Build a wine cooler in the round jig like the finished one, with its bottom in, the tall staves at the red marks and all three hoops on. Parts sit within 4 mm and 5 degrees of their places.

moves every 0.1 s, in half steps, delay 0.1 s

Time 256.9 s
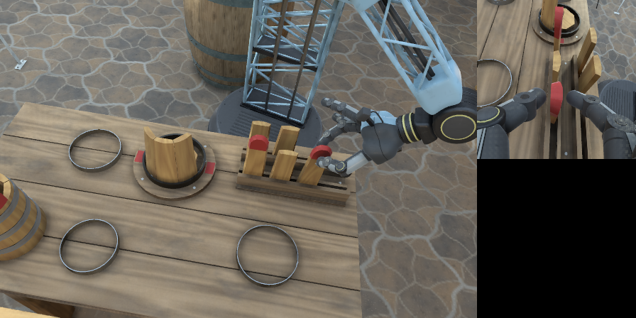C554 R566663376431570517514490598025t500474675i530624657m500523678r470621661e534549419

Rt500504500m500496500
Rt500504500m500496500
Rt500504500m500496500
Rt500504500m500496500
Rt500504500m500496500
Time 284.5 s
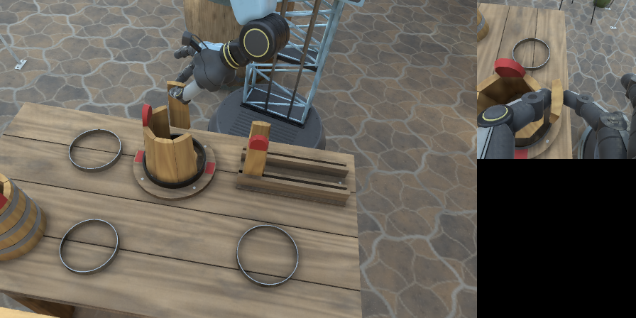C554 R475659414431570517518493598008t500483675i530594676m500515678r470595676e483519462

R502526495
hold
hold
hold
R499504492502498499500
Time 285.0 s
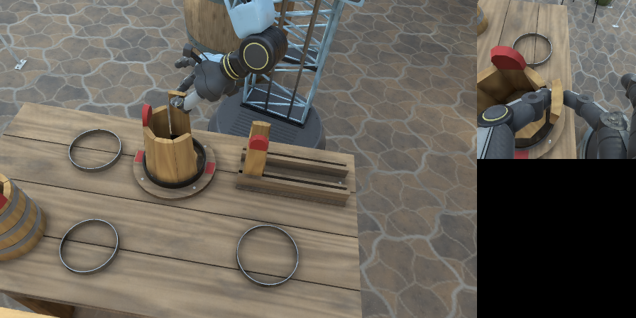C554 R475662413431570517517494598008t500483675i530594676m500515678r470595676e482522460

R497510486506496498500
R497518486
R497522493502498499500
R498522496502500499500
R501524497504500498500
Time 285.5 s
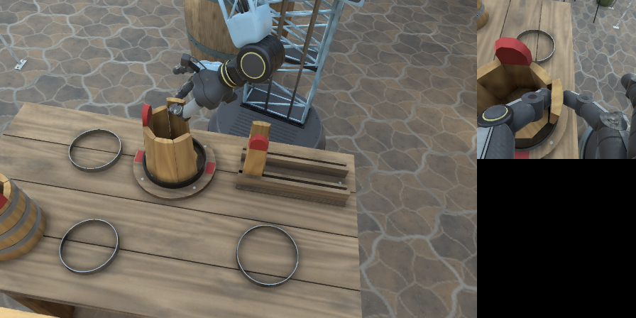C554 R474667411431571518516490598008t500483675i530594676m500515678r470595676e482526457

R500524496
R498520496503500501500
hold
R500502500
hold
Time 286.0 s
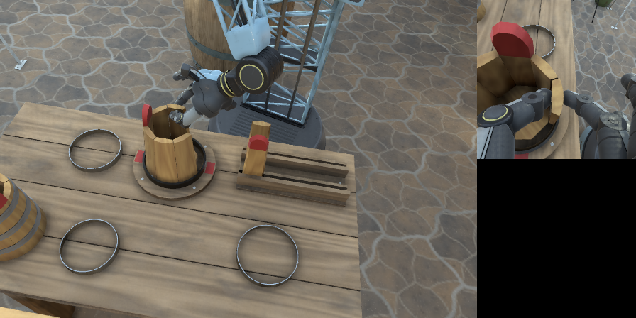C554 R474671410431570519516488598008t500483675i530594676m500515678r470595676e481530454

hold
Rt500515494m500476489
R501502502t500505498m500491497
Rt500499500m500500501
Rm500501500
Rt500499500
Rm500500499
Rt500497500m500502499
Rt500493500i500510495m500506499r500510495
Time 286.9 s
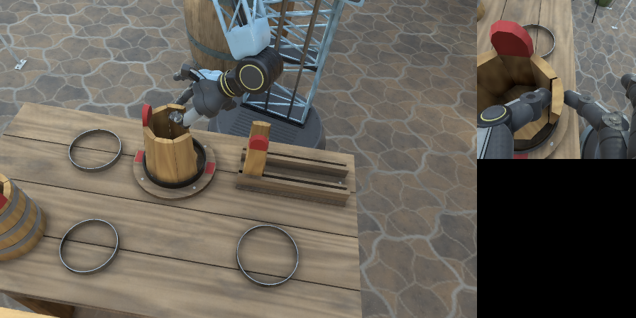C554 R474671410431570519516488598014t500481676i530594676m500518678r470595676e481530454

Rt500488500i500519489m500510500r500519489
Rt500491500i500520488r500520488
Rt500495500i500518488r500518488
Ri500512491m500501500r500511492
Ri500508494r500507494
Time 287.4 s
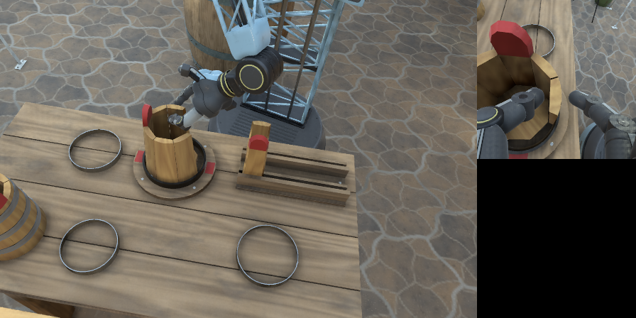C554 R474671410431570519516488598034t500471676i530621660m500528678r470622660e481530454

hold
Ri500502498r500505496
Rr500503497
Ri500501499r500504497
R500498500
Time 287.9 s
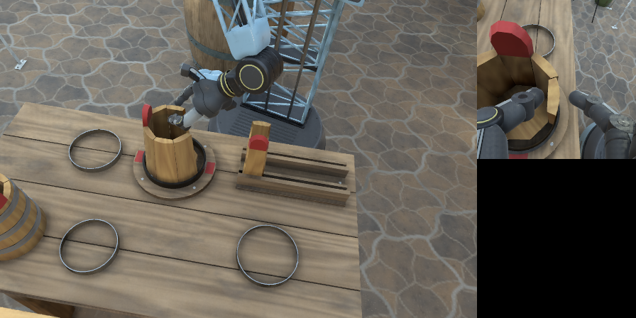C554 R474671410431570519516488598034t500470676i530621660m500528678r470625657e481530454

R500482500i500505496
R502464499
R516450498i500501499e508466519
R536448494
R569466489
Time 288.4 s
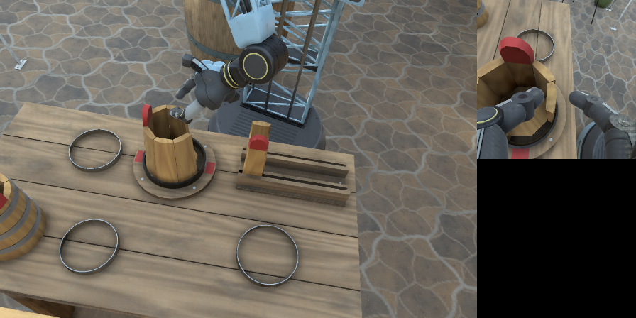C554 R478662409431570519515488598034t500470676i530625657m500528678r470624658e484523457

R600484485500500500500
R618494482498500501500e550508454
R622496482e553516450
R623498484e557518449
R621498483500500500500e559518450
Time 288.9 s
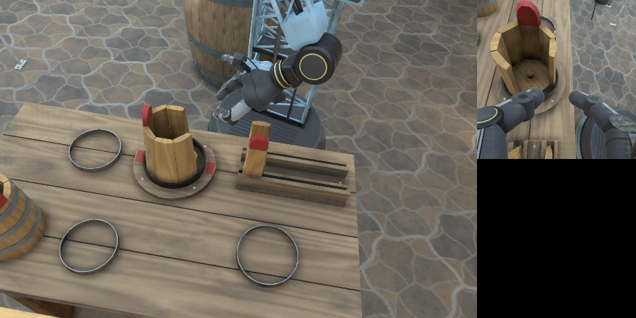C554 R513659405431570518515490598034t500470676i530624657m500528678r470624658e498525445

R608498484e555518454
R590502487e547518461
R562510492e534520471
R535518496
R512514497
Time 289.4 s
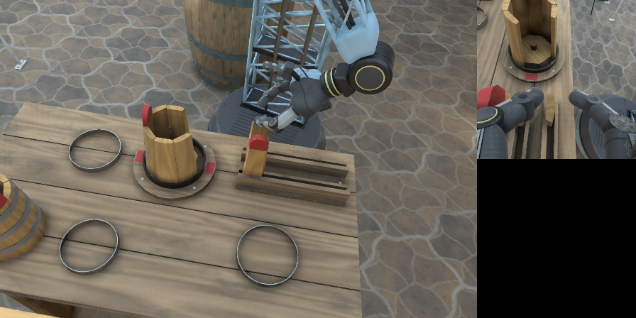C554 R531661402431570518515490598034t500470676i530624657m500528678r470624658e509530436

hold
R500500500
hold
R500502500
R498512501498498501500
R499524498497496499500
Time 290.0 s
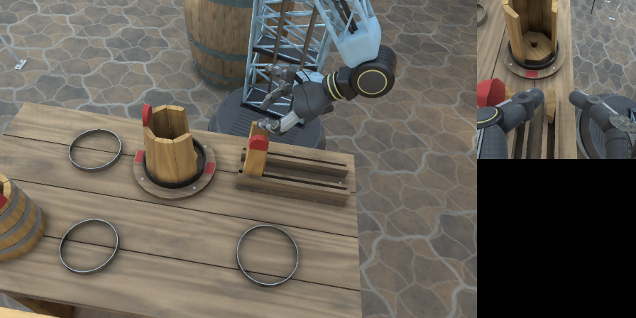C554 R531663402431570517515490598034t500470676i530624657m500528678r470624658e510531435

R501534497
R499540498
R499536498
R500530500
R500516500
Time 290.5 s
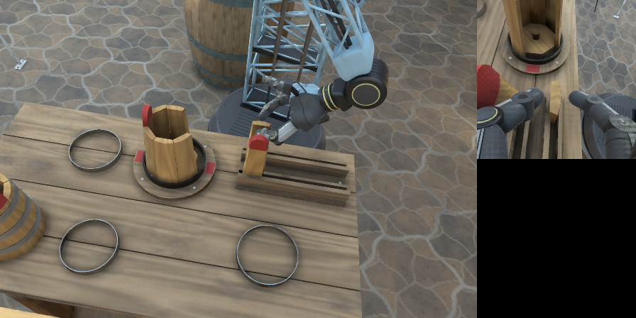C554 R531672402431571516514491599034t500470676i530624657m500528678r470624658e510538431

R498504501
hold
Rt500503500m500497500
Rt500505500m500495500
Rm500495500
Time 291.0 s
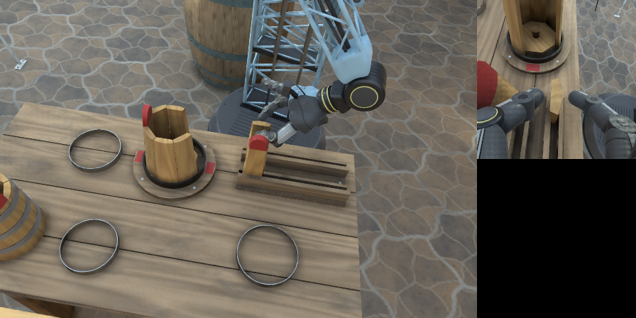C554 R531673402431571516513491599029t500473676i530624657m500525678r470624658e510538431

Rt500504500m500495500
Rt500504500m500495500
Rt500504500m500495500
Rt500504500m500495500
Rt500504500m500495500
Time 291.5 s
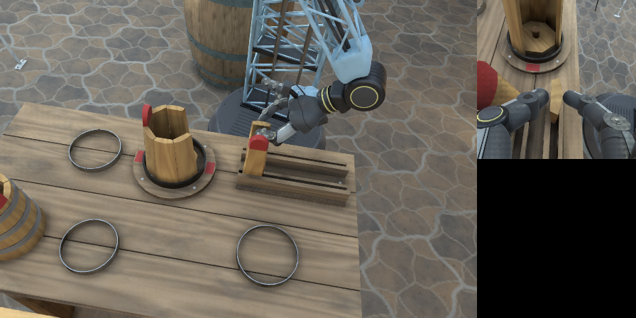C554 R531673402431571516513491599015t500479676i530624657m500517678r470624658e510538431

Rt500504500m500495500
Rt500501500m500499500
Rt500506497i500498502m500489495r500499501
Rt500514494i500494505m500477489r500496504
Rt500520491i500493506m500469484r500492507
Ri500492506m500471485r500491507
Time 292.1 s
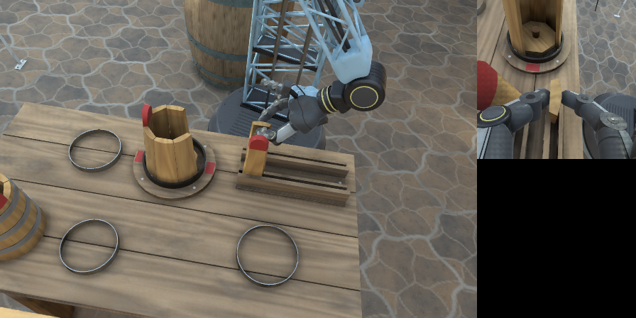C554 R530673402431571516513491599009t500482675i530619662m500514677r470618663e510538431

Ri500492506m500471485r500492506
Ri500492506r500492506
Ri500492505r500492505
Ri500492505
Ri500492505
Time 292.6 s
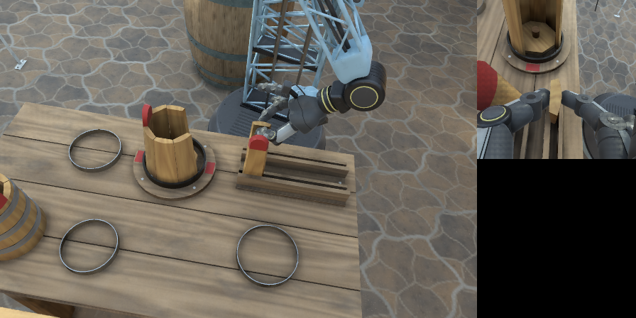C554 R531673402431571516513491599009t500482675i530606671m500514677r470606671e510538431

R500490500i500492504r500495503
R500472500r500493504e496484510
R500452500e495468519
R500434500i500495502e498454527
R482436503500508500500e487456531
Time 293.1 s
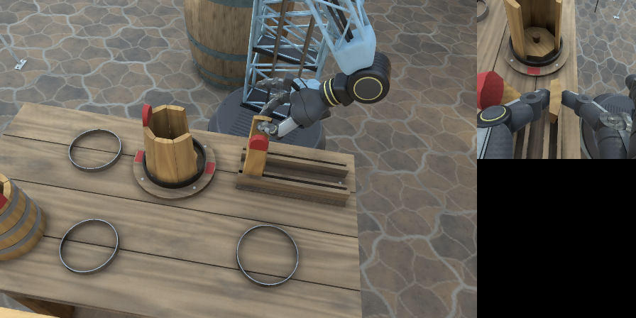C554 R531663402431571516513491599009t500482675i530598675m500514677r470600675e509531435

R449452508498524501500
R416474511499544503500
R401496512501558502500
R399508511501564502500e434526523
R395512513499566503500e432532524
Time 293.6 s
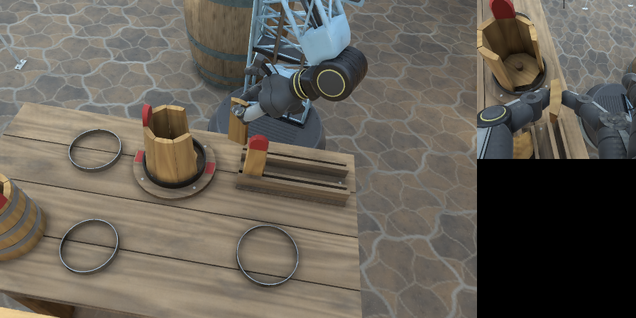C554 R507658405446570546558492581009t500482675i530595676m500514677r470599675e496530443

R399512511499562503500e436530524
R407512510499552503500e444528523
R425516502499534503500
R447520492
R471516488500502500500
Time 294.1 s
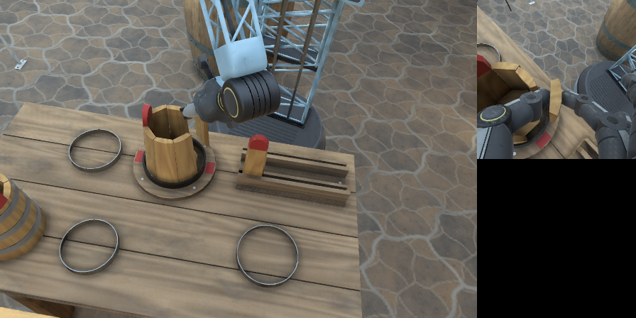C554 R488662406463570561582493557009t500482675i530595676m500514677r470599675e484538447

hold
hold
hold
hold
R496504495498496501500
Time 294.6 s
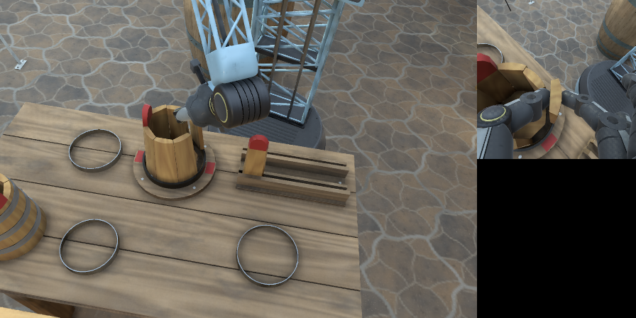C554 R486662405463570561582493557009t500482675i530595676m500514677r470599675e483538447

R491508493497494499500
R491516495499494498500
R494522496
R497526497501500497500
R498524496
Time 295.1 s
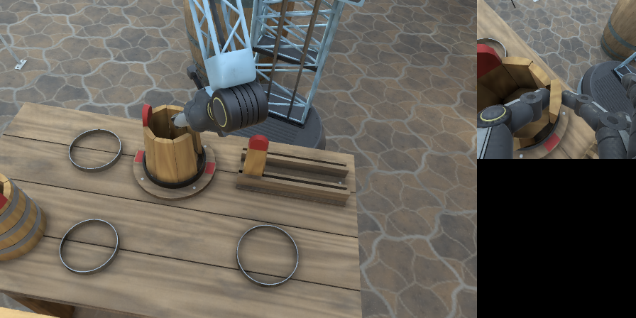C554 R485667404462571559580492560009t500482675i530595676m500514677r470599675e483542446

R497522499501500497500
R497518499
R497510499
hold
hold
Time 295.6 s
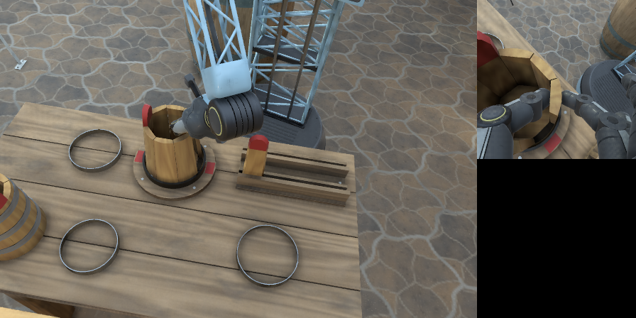C554 R484671403463571560580491560009t500482675i530595676m500514677r470599675e482545444

Rt500510497m500485494
Rt500499500m500499500
Rm500501500
hold
Rt500499500
Rm500500499
Rt500495500i500502499m500504500r500502499
R500500500t500490500i500515492m500511500r500513492
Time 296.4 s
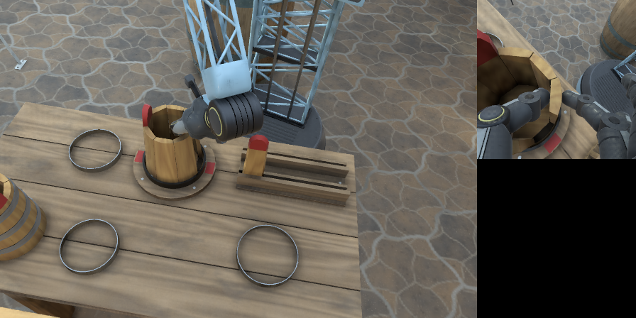C554 R484671403463571560580491560015t500478675i530595676m500517677r470599675e482545444

Rt500490500i500517491m500511500r500519488
Rt500494500i500516490m500507500r500518487
Rt500498500i500515489r500511491
Ri500512491r500505496
Ri500509493
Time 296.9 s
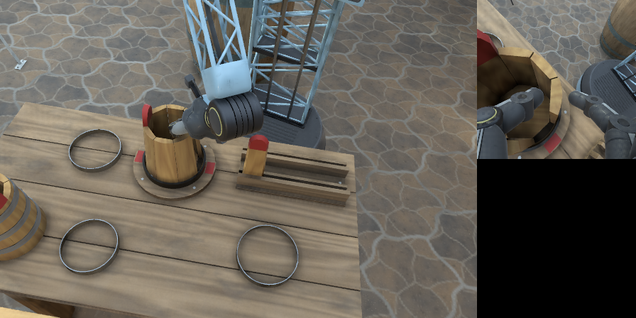C554 R484671403463571560580491560034t500470675i530618662m500527678r470617664e482545444

hold
Rr500505496
Ri500501499r500504496
hold
R500492500
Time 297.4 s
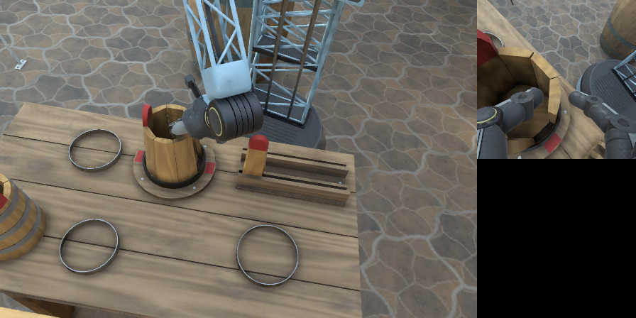C554 R484671403463571560580491560034t500470675i530624657m500527678r470623658e482545444

R500476500
R506458498
R515446494502498499500e508470510
R536448483503486501500e523472497
R563458468503470503500
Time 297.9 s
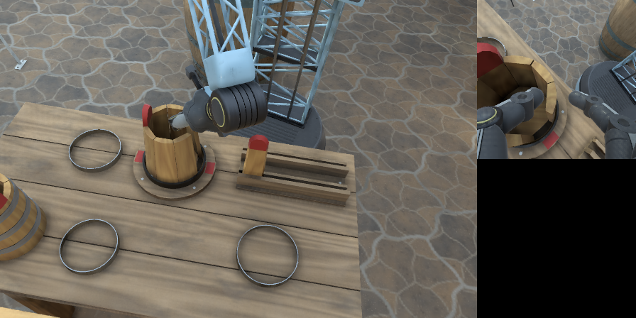C554 R488660401460571558577491563034t500470675i530624657m500527678r470624657e485538446

R588470457506454504500
R601474450507444508500
R603474451506440508500e585484459
R603474451503440507500e580484467
R595478457503448507500e573486472
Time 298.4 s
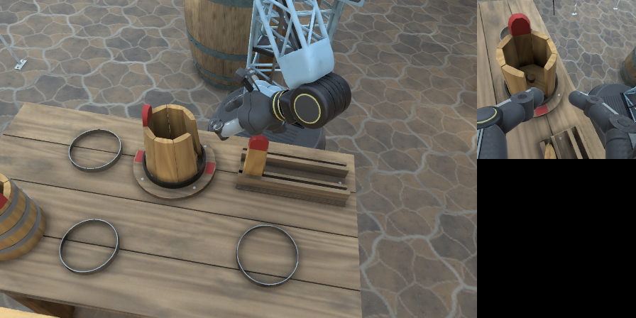C554 R511653390434566537542490590034t500470675i530624657m500527678r470624657e506533436

R582482462502458506500e562490477
R560494471502472504500
R536508483
R516512491500498500500
R505508496
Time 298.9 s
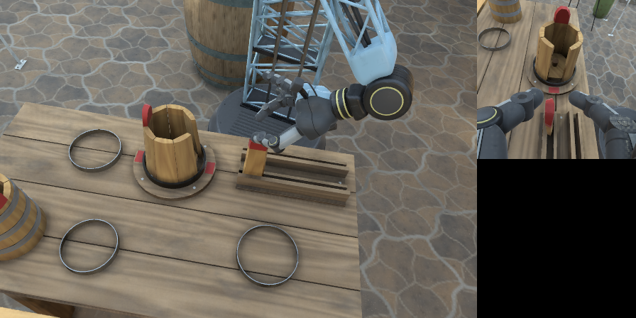C554 R528652381424562519516490598034t500470675i530624657m500527678r470624657e517533431

hold
hold
hold
R500510500498498501500
R502524499498496501500
